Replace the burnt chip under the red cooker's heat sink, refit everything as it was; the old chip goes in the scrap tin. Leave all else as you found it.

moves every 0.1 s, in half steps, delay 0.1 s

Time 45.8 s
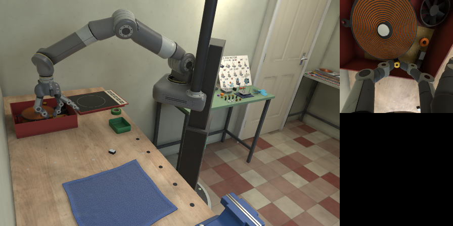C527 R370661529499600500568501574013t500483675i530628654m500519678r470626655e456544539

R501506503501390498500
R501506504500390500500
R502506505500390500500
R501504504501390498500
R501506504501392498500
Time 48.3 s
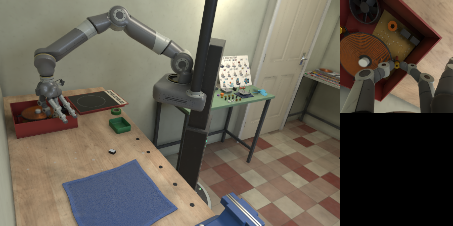C527 R370661530499600501595501469012t500483675i530628654m500518678r470626655e441546581

R503508499500424500500t500506498m500493497
R503506497498450499500
R503506497499480497500
hold
hold
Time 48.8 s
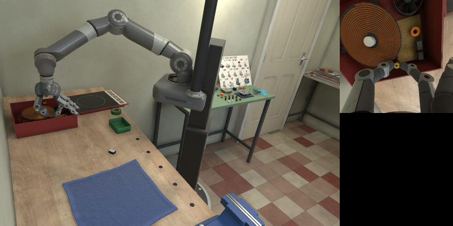C527 R370661530499600500596501527012t500482675i530628654m500518677r470626655e438552589

Rt500494500m500503500
Rt500493500m500505500
R504506499t500493499
R503506499t500492500m500502500
Rt500493501m500499500
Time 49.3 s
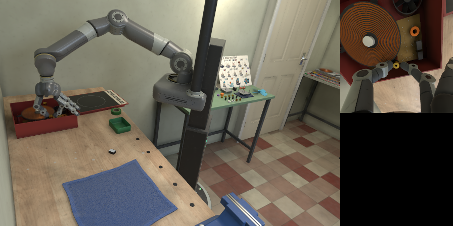C527 R370661530499600500596500527020t500479674i530628654m500522677r470626655e438552589

Rt500495502m500498500
Rt500498503
Rt500504502
Rt500504502
Rt500504502
Rt500504502
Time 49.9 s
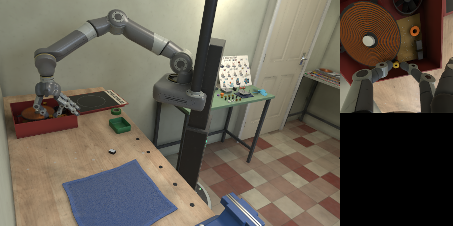C527 R370661530499600500596501527019t500479675i530628654m500521677r470626655e439551589

Rt500503501
R504508501501502498500t500501500
R504504501501524498500t500499498
R504498501501550498500t500495498
R502496501501574498500t500495498
